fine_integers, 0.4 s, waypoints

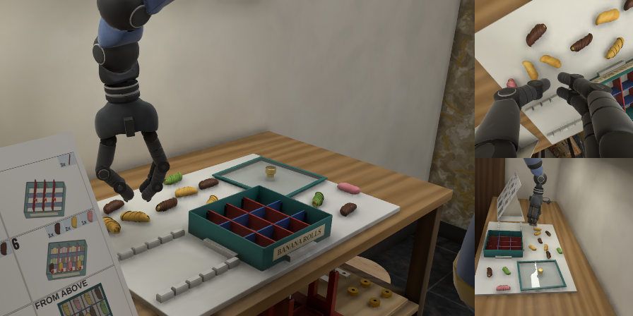R 786 101 95, -5 -12 -99, -49 -86 13, 12, tips 0 -18 176, 15 16 178, -15 16 178. Base. Camera -30 718 533, 63 -69 -34, -72 -69 5
78574,10133,9496,29125,-7760,-326,1153,0,-1792,17596,1517,1605,17781,-1517,1619,17765,0,0,0

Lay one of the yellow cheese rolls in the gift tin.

81567,13896,8529,29962,-1250,-91,1169,0,-1801,17594,1517,1613,17776,-1517,1628,17760,-1,0,2
